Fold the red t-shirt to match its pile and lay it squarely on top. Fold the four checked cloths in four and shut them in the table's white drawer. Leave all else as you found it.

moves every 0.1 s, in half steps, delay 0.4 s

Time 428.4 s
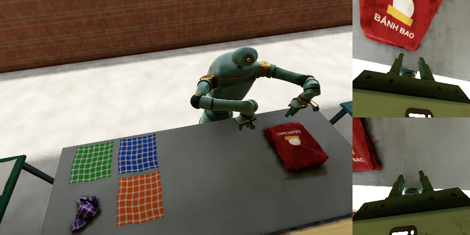C551 R592733410516599506407517466040e520692432 L671732432484599494407483466040e718710491

B482441512
B481439513
B481439513
B481439513
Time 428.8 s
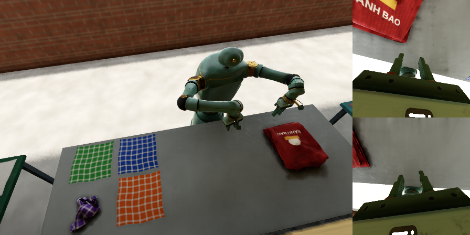C551 R574733409515599507408517463040e499692429 L653732434484599494409483463040e695710494

B480438513
B480437513
B480436513
B481437513
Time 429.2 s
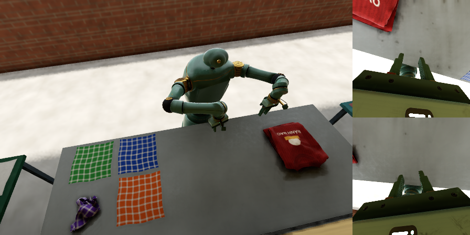C551 R553732408515599507410517460040e477692425 L630732436484599493410483460040e670710498

B481437513
B480437513
B480437513
B480437513
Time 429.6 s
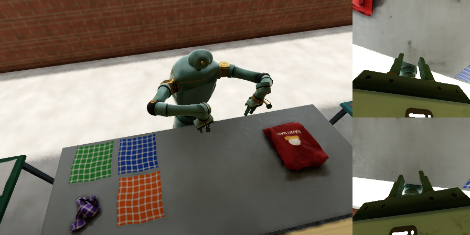C551 R530732406515599508411517457040e454692420 L607732437485599493412483457040e645710500

B480437513
B481438513
B481439513
B481440513
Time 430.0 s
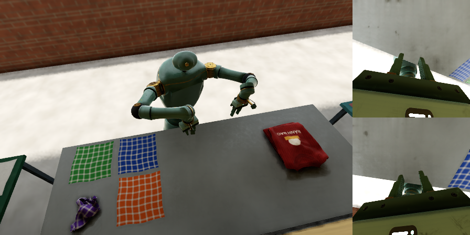C551 R508732403515599508413517453040e431692414 L583732437485599492413483453040e619710501

B481441512
B482441512
B482442512
B482443512
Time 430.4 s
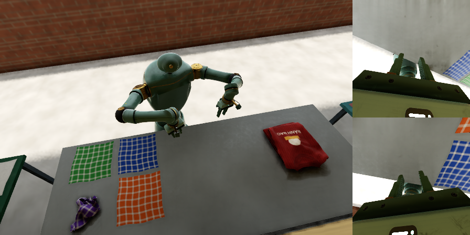C551 R484732399514599509415517450040e410692407 L558732435485599491415483450040e594710501

B483445511
B483447511
B483447511
B484449511
